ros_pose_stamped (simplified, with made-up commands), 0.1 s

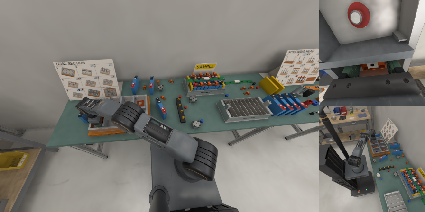R 373 532 50, 0 0 -100, -100 -1 0, 62. Base. Head -5 56. Camera 11 160 718, 56 -5 -83, -9 -100 0
pose: {position: {x: 0.3734, y: 0.5316, z: 0.0502}, orientation: {x: 0.710, y: -0.704, z: 0.000, w: 0.002}}
gripper: {position: 0.0615}
base: {forward: 0.0000, left: 0.0000, turn_left: 0.000}
head: {pan: -0.088, tilt: 0.972}

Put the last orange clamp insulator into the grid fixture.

pose: {position: {x: 0.3734, y: 0.5316, z: 0.0500}, orientation: {x: 0.710, y: -0.704, z: 0.000, w: 0.002}}
gripper: {position: 0.0759}
head: {pan: -0.089, tilt: 0.970}
